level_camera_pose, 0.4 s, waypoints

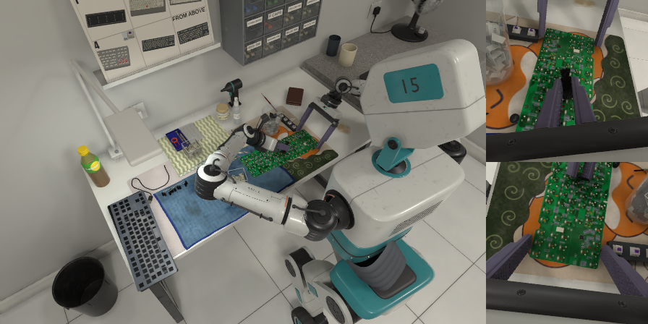R 277 1004 941, -43 86 -28, -56 0 83, 119. L 162 989 870, 66 67 34, 66 -28 -70, 16. Base. Camera 1021, -1 78 62, 100 1 0
R569751485457586472444500583119 L541747467566567534566472430016 B500500500

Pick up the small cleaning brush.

R570751484459586469440500580105 L538748470564568536567474430008
